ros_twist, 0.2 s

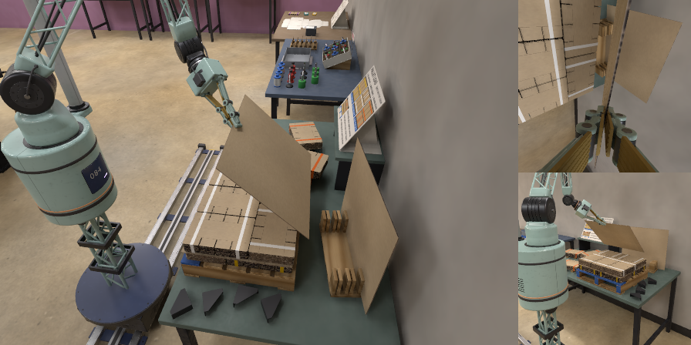R 678 107 504, 60 -56 -56, 69 2 72, 2. Base. Camera 942 -821 1055, -15 76 -63, 98 17 -3

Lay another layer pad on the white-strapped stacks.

twist: {linear: {x: -0.155, y: 0.044, z: -0.150}, angular: {x: -0.02, y: -0.48, z: -0.08}}
gripper: {position: 0.000}
cmd_vel: {linear: {x: 0.000, y: 0.000}, angular: {z: 0.00}}
